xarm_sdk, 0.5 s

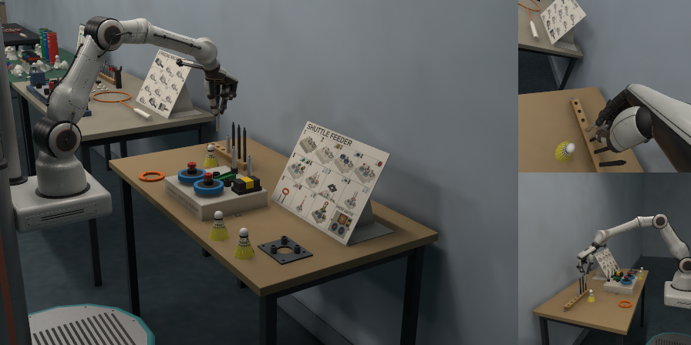R 740 223 223, 2 1 -100, 80 60 2, 5, tips 21 52 176, 34 78 178, 9 79 178, -14 60 80, -31 59 73. Base. Camera -409 -1990 875, 49 80 -35, 86 -52 0
arm.set_servo_cartesian([740.2, 223.0, 223.3, 178.9, 0.2, 127.1])
arm.set_gripper_position(32)
arm.move_thumb(21.4, 52.5, 176.5)
arm.move_index(34.2, 78.4, 177.9)
arm.move_middle(8.9, 79.4, 178.0)
arm.move_ring(-14.2, 59.6, 80.2)
arm.move_little(-31.1, 59.1, 72.8)
base.move(0.0, 0.0, 0.0)

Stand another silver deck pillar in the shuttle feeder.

arm.set_servo_cartesian([665.7, 126.2, 226.6, 179.1, 0.4, 127.5])
arm.set_gripper_position(0)
arm.move_thumb(22.2, 61.5, 173.3)
arm.move_index(32.9, 74.0, 176.2)
arm.move_middle(8.6, 74.7, 175.5)
arm.move_ring(-14.8, 60.6, 79.9)
arm.move_little(-30.8, 59.4, 72.5)
base.move(0.0, 0.1, 0.0)
